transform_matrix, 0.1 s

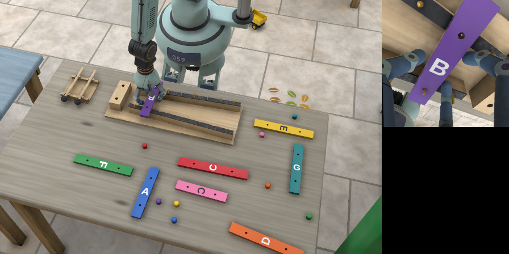R 315 -63 52, -1 1 -100, 0 -100 -1, 54, tips 0 -38 146, 28 18 146, -28 18 146. Base. Camera 1268 356 1235, -58 -15 -80, -26 97 0
matrix: 1.000 -0.002 -0.006 0.315 -0.002 -1.000 0.005 -0.063 -0.006 -0.005 -1.000 0.052; gripper: 0.054; thumb: 0.000 -0.038 0.146; index: 0.028 0.018 0.146; middle: -0.028 0.018 0.146
base: 0.000 0.000 0.000

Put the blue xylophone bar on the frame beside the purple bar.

matrix: 1.000 -0.002 -0.006 0.315 -0.002 -1.000 0.005 -0.063 -0.006 -0.005 -1.000 0.059; gripper: 0.055; thumb: 0.000 -0.036 0.146; index: 0.030 0.018 0.146; middle: -0.030 0.018 0.146
